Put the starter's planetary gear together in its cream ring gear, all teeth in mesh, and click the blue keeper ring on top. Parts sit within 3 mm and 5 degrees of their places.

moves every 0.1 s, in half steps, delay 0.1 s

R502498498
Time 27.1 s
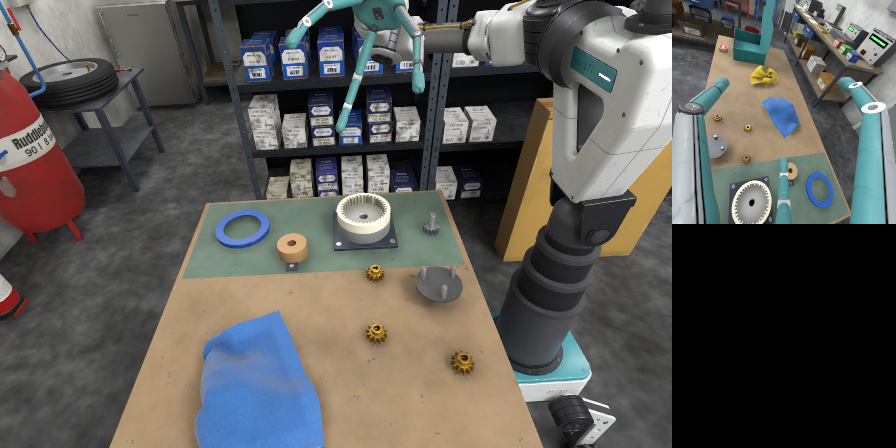C540 R501551383466546418412515544175t500404700i583548700m417548700e530571513

B496504504
B488513514
B478523525
B474528530
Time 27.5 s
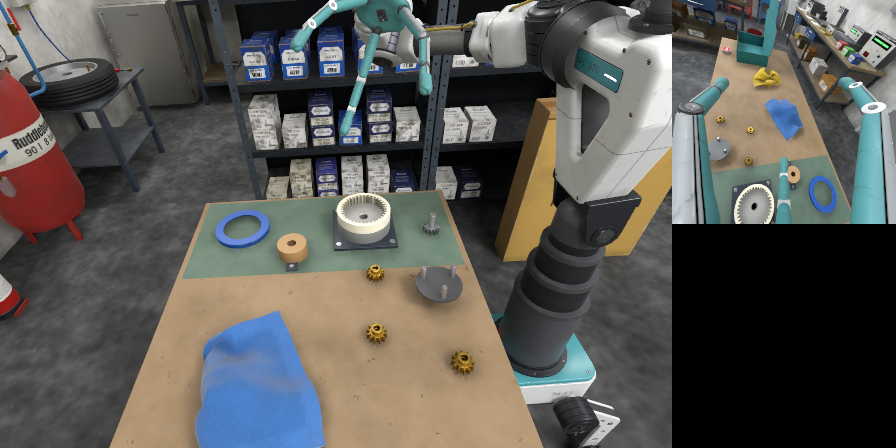C540 R505551379469545416410515542175t500404700i583548700m417548700e530571509

B477525526
B487515515
hold
hold
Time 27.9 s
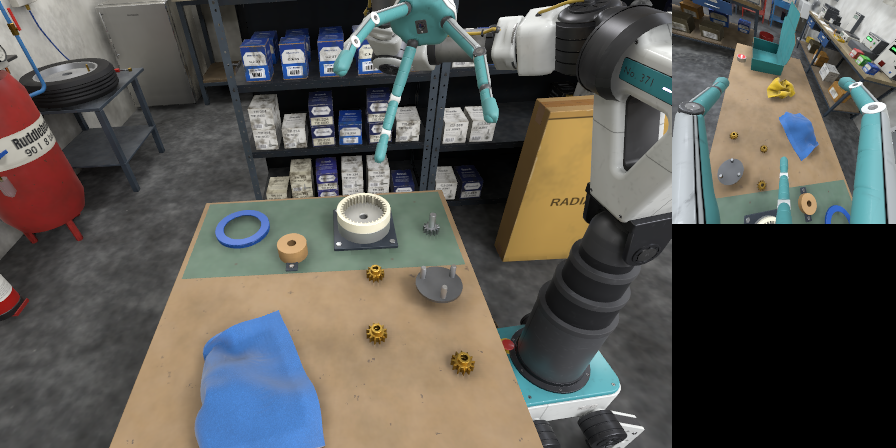C540 R516551358474547415408514536175t500404700i583548700m417548700e532570492

hold
R505496506
hold
hold
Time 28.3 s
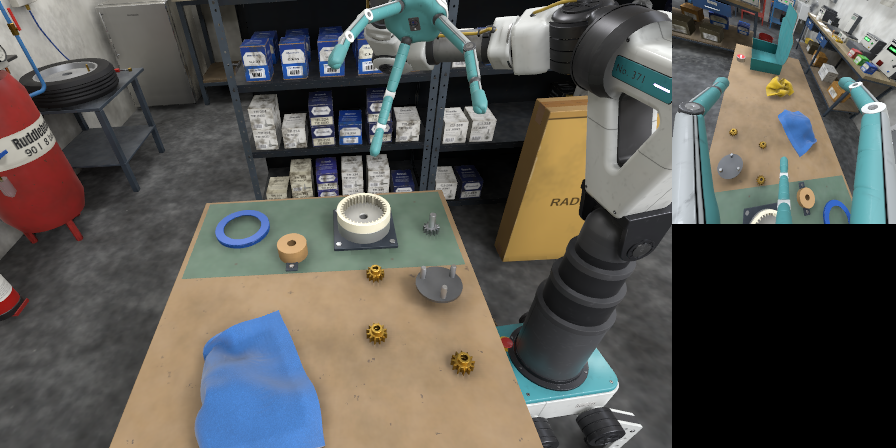C540 R515551364474545415408515536175t500404700i583548700m417548700e533571495

hold
hold
hold
hold
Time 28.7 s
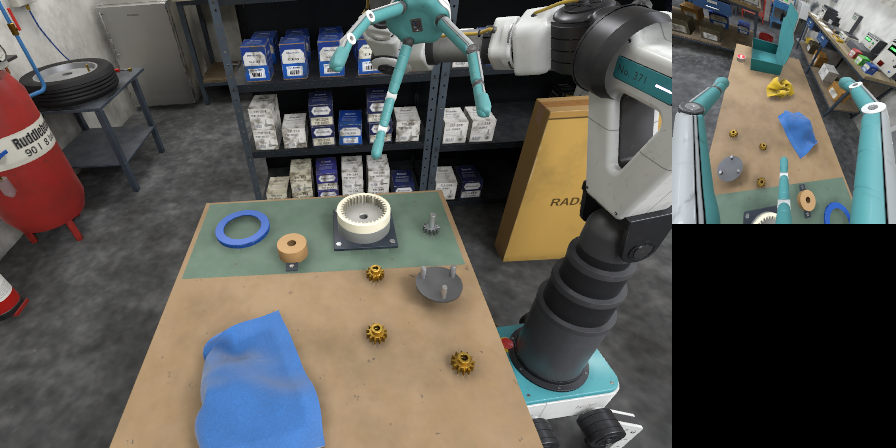C540 R515551362474546415408515536175t500404700i583548700m417548700e532571493

R508510499502504498500t500501500i499500500m501500500
R514524499503508494500t500507500i494497500m506497500
R522542498507516487500t500512500i490494500m510494500
R526556498509522483500t500511500i490494500m510494500
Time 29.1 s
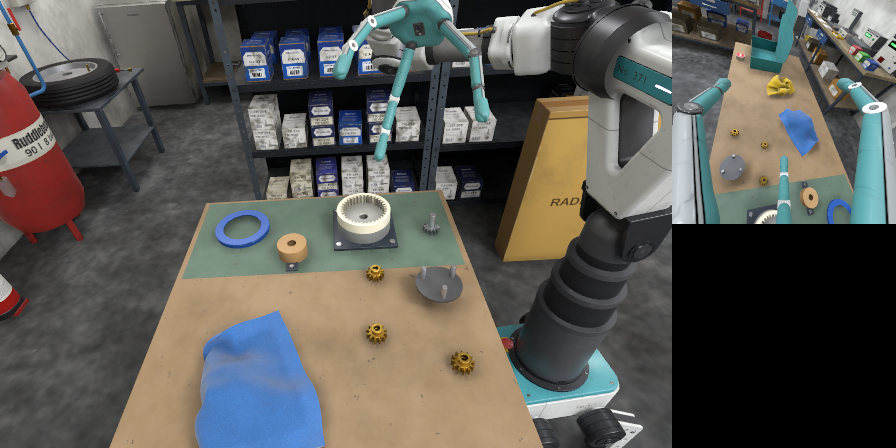C540 R516553362473547416409516539169t500409700i579546700m421546700e532571494

R532570497510528477500t500511500i491494500m509494500
R536576497512532475500t500511500i491494500m509494500
R536580497514534473500t500511500i491495500m509495500
R536576497516536472500t500511500i490495500m510495500
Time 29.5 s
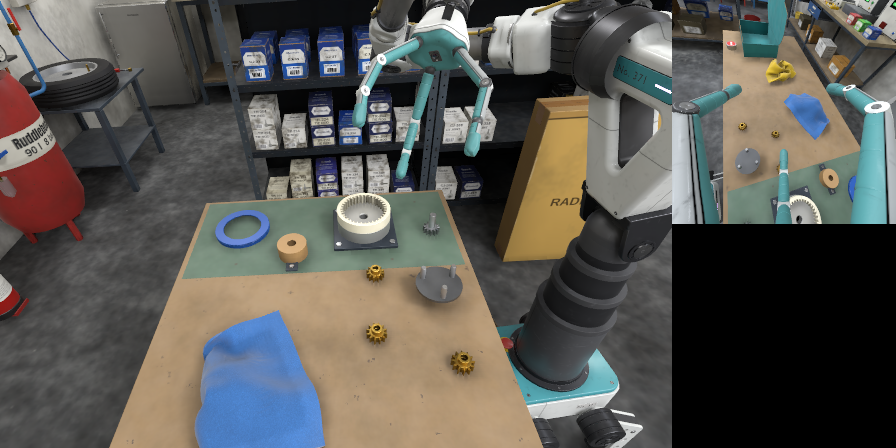C540 R520565363467555424419525553139t500425700i566538700m434538700e532570493

R534576497515536470500t500511500i490495500m510495500
R534574497515536470500t500511500i490494500m510495500
R534574495513536471500t500511500i490494500m510494500
R534572495515536470500t500511500i490494500m510494500
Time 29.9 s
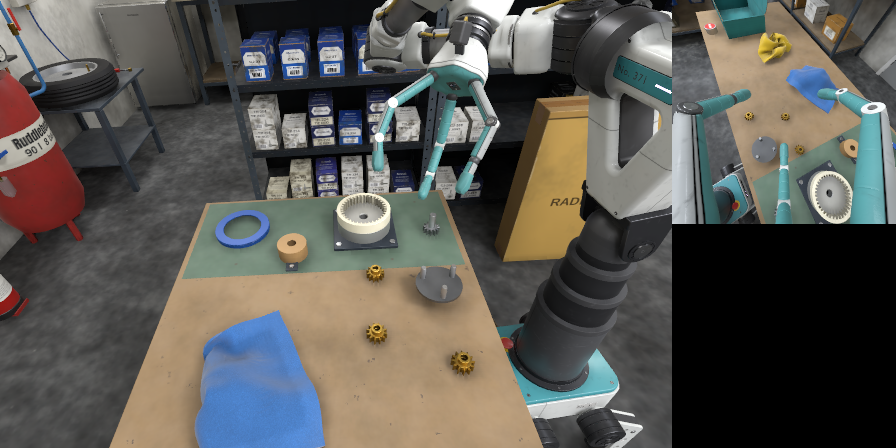C540 R525579363463567436436532570110t500439700i554531700m446531700e527567486

R532572495515536470500t500511500i490494500m510494500
R532572497515536470500t500501500i499499500m501499500
R532576497514536473500t500514498i483490498m517490498
R532578497514536473500t500502500i498499500m502499500
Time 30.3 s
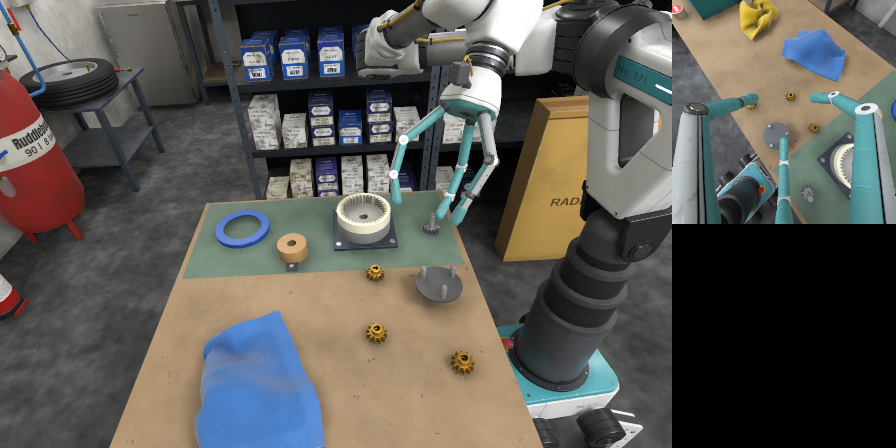C540 R530592364463578449457534584090t500449700i545526700m455526700e522567476

R532582497516536472500t500504500i495497500m505497500
R532582495516536472500t500497501i504503501m496502501e486516451
R530576497514532475500e491502467
R528566497510528479500e494502478
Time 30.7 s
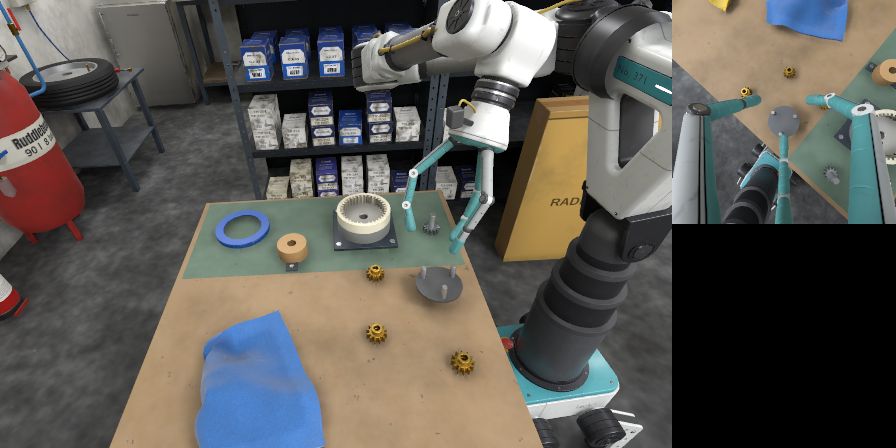C540 R535606364467587463481532593078t500454700i539523700m461522700e519571465

R522550498507520485500
R516534499505512490500
R508518499503506494500
R506508499
